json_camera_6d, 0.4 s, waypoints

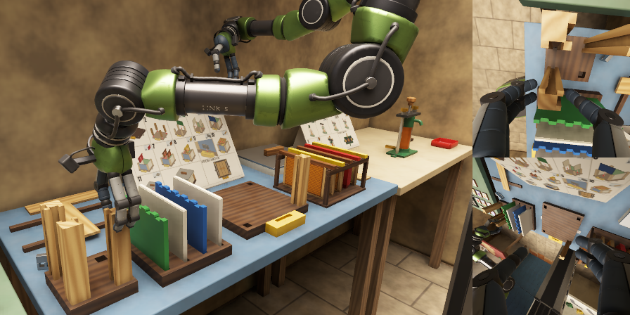R -37 -269 1167, 0 95 -30, 48 26 84, 75, tips 0 -46 146, 12 46 147, -12 46 147. L -216 105 645, -1 96 26, -69 -20 70, 43, tips 0 31 145, 12 -30 147, -12 -30 147. Base. Camera 455, 3 -96 -29
{"right": {"position": [-0.037, -0.269, 1.167], "rotation": [-0.878, 0.146, 0.456, 0.478, 0.265, 0.837], "gripper": 0.075, "thumb": [0.000, -0.046, 0.146], "index": [0.012, 0.046, 0.147], "middle": [-0.012, 0.046, 0.147]}, "left": {"position": [-0.216, 0.105, 0.645], "rotation": [-0.728, 0.174, -0.663, -0.685, -0.200, 0.701], "gripper": 0.043, "thumb": [0.000, 0.031, 0.145], "index": [0.012, -0.030, 0.147], "middle": [-0.012, -0.030, 0.147]}, "base": [0.000, 0.000, 0.000]}

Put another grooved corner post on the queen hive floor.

{"right": {"position": [-0.037, -0.269, 1.166], "rotation": [-0.878, 0.146, 0.455, 0.478, 0.265, 0.837], "gripper": 0.075, "thumb": [0.000, -0.047, 0.146], "index": [0.012, 0.046, 0.147], "middle": [-0.012, 0.046, 0.147]}, "left": {"position": [-0.216, 0.105, 0.645], "rotation": [-0.728, 0.174, -0.663, -0.685, -0.200, 0.700], "gripper": 0.031, "thumb": [0.000, 0.024, 0.145], "index": [0.012, -0.022, 0.147], "middle": [-0.012, -0.022, 0.147]}, "base": [0.000, 0.000, 0.000]}
